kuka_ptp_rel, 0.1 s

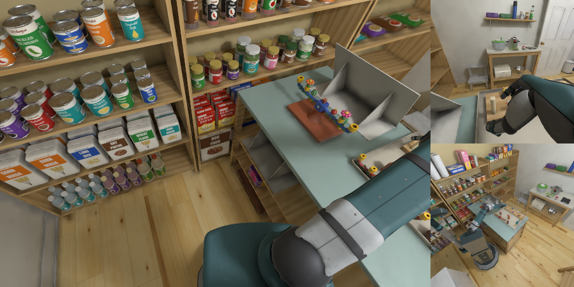R joints 60 55 72 1 54, 483 -660 133, 63 -11 -77, -18 -98 -1, 38, tips 15 10 125, 15 83 126, 6 43 74. Torso joints 687. Base. Head 0 54. Camera 13 172 768, 58 0 -81, 0 -100 0

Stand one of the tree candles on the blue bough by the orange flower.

PTP_REL {A1 0.42, A2 1.91, A3 -3.29, A4 1.27, A5 0.24}
GRIP(37.7)
